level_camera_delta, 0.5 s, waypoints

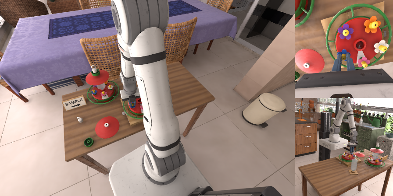R -92 641 457, 0 100 0, 97 0 26, 14. Base. Head -31 52. Camera 740, 0 79 62, 100 0 0

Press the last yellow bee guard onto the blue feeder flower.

R500498501500500500486 B500500500 E501500
